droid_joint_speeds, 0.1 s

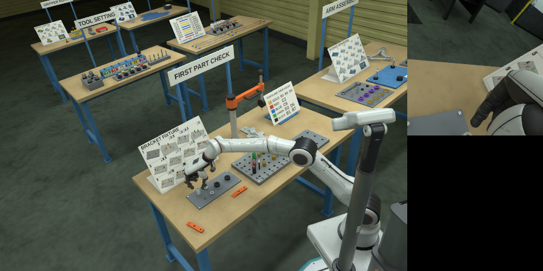R joints -48 41 63 6 49 -43, 542 631 62, 0 1 -100, 38 93 0, 22, tips 22 37 177, 21 97 178, 9 62 105, -14 57 94, -30 55 84. Torso joints 406. Base. Camera -630 732 1211, 81 -13 -57, -25 -96 -14

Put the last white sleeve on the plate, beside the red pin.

[-0.01, 0.02, 0.06, 0.05, -0.09, 0.01, 0.84, 0.000, 0.000, 0.000, 0.000, 0.000, 0.000, 0.000, 0.000, 0.000, 0.000, 0.000, 0.000, 0.000, 0.000, 0.000, 0.000, 0.000, 0.000, 0.00]
